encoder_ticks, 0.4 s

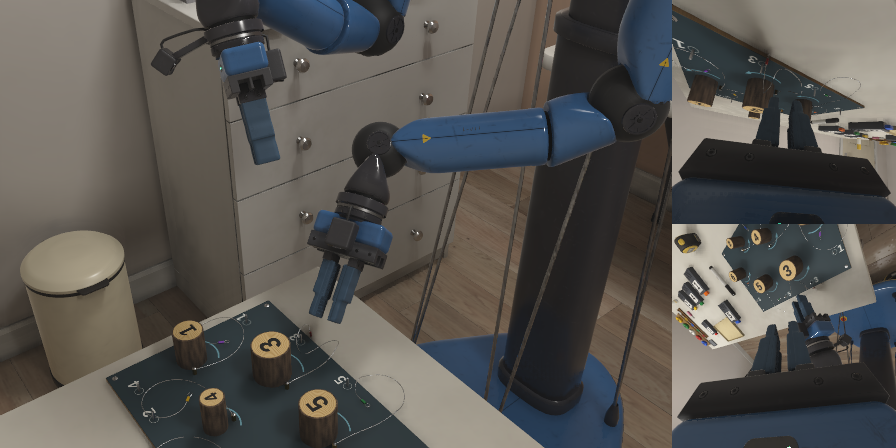R joints -9 17 106 29 -110 -133, 523 -42 1054, 9 48 -87, -39 -79 -47, 14. L joints -41 2 82 -44 -68 77, 499 43 850, 65 29 -70, -41 91 0, 16. Torso joints 775. Base. Camera 958 626 1491, -52 -64 -56, -77 63 0
1946,2246,3256,2383,792,535,14,1582,2074,2975,1545,1273,2920,16,775,0,0,2048

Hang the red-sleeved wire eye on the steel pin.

2003,2208,3268,2457,817,628,14,1598,2148,2843,1533,1327,2952,16,775,0,0,2048
